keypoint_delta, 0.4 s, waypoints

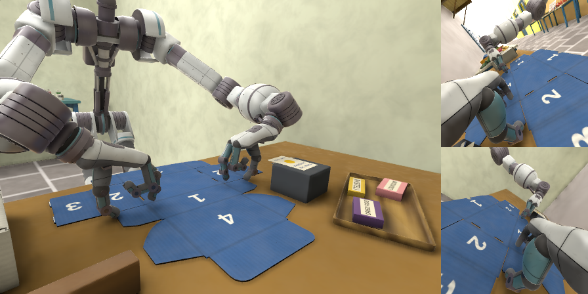R -176 255 494, 16 98 12, 76 -20 61, 40, tips 22 16 145, 22 99 146, 8 54 93. L 58 254 681, -17 98 -13, 77 22 60, 39, tips 22 -17 145, 22 -99 146, 8 -55 93. Base. Camera 276, 1 24 97, 100 -4 0

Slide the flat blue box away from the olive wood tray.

R502504501513496513490501494t502505498i500500500m500500500 L498503499494499495502500501t501497500m500500499 B480557465
